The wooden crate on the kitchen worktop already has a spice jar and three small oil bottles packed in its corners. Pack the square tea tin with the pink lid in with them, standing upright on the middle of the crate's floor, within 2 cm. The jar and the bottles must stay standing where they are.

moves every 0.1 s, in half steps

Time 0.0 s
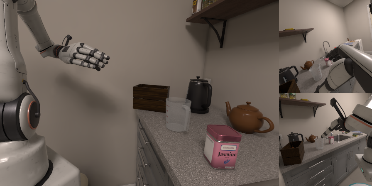C511 R449501426582550527547468418136t521485675i530648677m506649678r482650673l460647646e412446342

R502500499
Ri499500500m500498500
Ri497500500m500473498r500485502l500497502
R503498496i494500500m501437479r501441491l502469509
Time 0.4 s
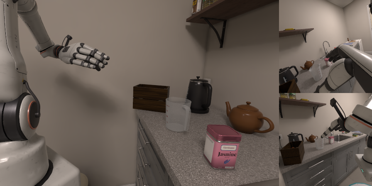C511 R449502426582550527547468418133t521485675i528648677m506629677r482637674l460644648e412446342

Ri493500499m502425446r502417458l509424494
Rm503449440r503434425l510416453
Rm502480460r501473440l505452435
Rm501496486r501495474l502489452
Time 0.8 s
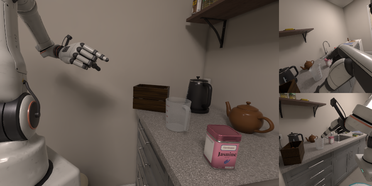C511 R449501425582550527547468418097t521484675i522643678m509562613r485557600l469554596e412446342

Rm500499491r501500497l500500484
Ri500501500r501500494l501500494
R513500491t500506501i500496500
R531504481498500501500t500511501i500490500
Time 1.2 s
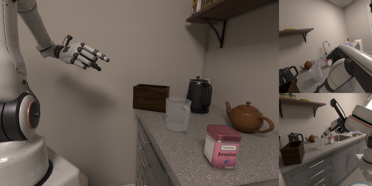C511 R451502424582550527547467418091t522488676i522640678m509562606r486557594l470555585e413446342

R554506466494496506500t500514501i500488500
R576508452488492511500t500513500i500490500
R586510444484490516500t500506500i500495500
R584510445478490519500t500505500
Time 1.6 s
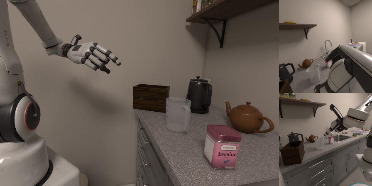C511 R467505415576560527555464424071t522502677i522628678m509562606r486557594l470555585e417445327

R585512447475488521500t500505500i500496500m500500499r500500499l500501499
R585512447473486521500t500512501i500489501m500500496r500501496l500501497
R582512449475488521500t500503500i500498500m501500500r500501500l501500500
R584512450475488521500t500497500i500504500m500500502r500500501l500500501
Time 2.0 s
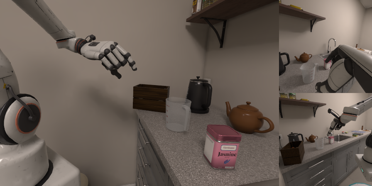C511 R484509403562576520568462437061t522510677i522622679m509562604r486558593l470556584e417447309

R582514451474488519500m500500502
R584516450474486519500
R582516451474486519500
R587516451474488519500l501500500
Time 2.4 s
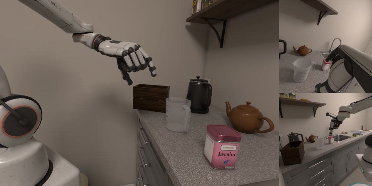C511 R501514392546588510580464453067t522506677i522627679m509562605r486557593l469556585e408450302

R583516452476488518500
R582518453475488516500
R583520452475488516500
R584522454475488516500
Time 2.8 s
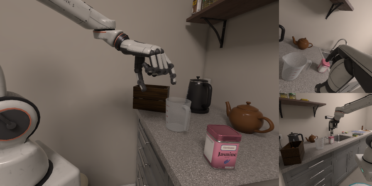C511 R518519381531595497590470467068t522505677i522627679m509562605r486557593l470556584e402448309

R584522454475486516500
R583524452473486517500
R582526453473488517500
R584528454476488518500
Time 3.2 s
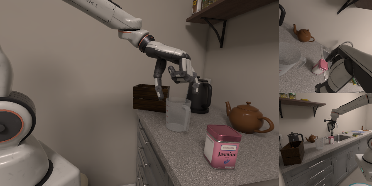C511 R535525371517597482596480482068t522505677i522627679m509562605r486557593l470556584e408446322

R583528455476488518500
R583528452473486517500
R581530456475486516500
R581534456475488516500
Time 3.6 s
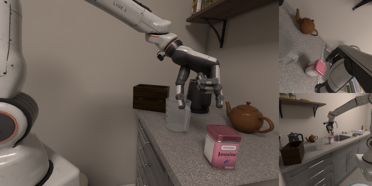C511 R552532360504594466600494494068t522505677i522627679m509562605r486557593l470556584e424445333

R576534456478490514500
R570534457484492509500
R554528466490494503500
R535520476
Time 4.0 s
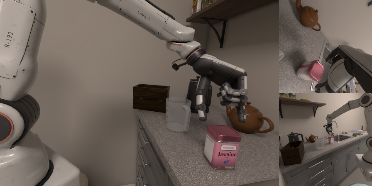C511 R565539351499590457600501499068t522505677i522627679m509562605r486557593l470556584e440448338

R520512487
hold
hold
hold
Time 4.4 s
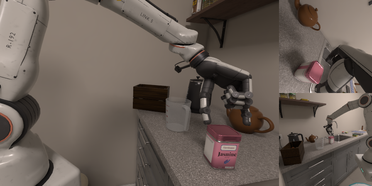C511 R567540350500590456600500500068t522505677i522627679m509562605r486557593l470556584e442449338

hold
hold
hold
R497496499
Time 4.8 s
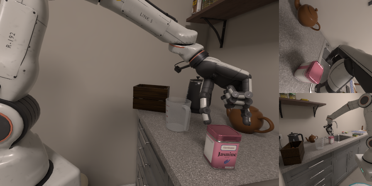C511 R567540350500590456600500500068t522505677i522627679m509562605r486557593l470556584e441449338

hold
hold
hold
R496512502
